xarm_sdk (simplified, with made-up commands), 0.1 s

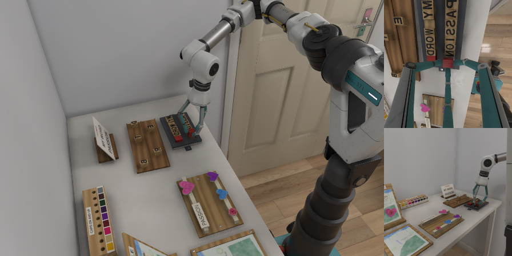R 372 -402 54, 16 0 -99, -89 44 -14, 22, tips 0 -21 200, 17 11 199, -9 6 200. Base. Camera 655 490 892, -23 -72 -66, -95 30 0
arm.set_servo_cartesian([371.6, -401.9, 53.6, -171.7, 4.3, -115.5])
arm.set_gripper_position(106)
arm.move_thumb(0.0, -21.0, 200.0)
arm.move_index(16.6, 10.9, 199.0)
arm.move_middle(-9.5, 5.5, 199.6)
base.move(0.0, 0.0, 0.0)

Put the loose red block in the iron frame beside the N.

arm.set_servo_cartesian([370.7, -402.5, 41.3, -171.3, 4.2, -114.8])
arm.set_gripper_position(35)
arm.move_thumb(0.0, -13.3, 197.9)
arm.move_index(9.2, 1.3, 195.9)
arm.move_middle(-9.7, 5.0, 199.2)
base.move(0.0, -0.1, 0.0)
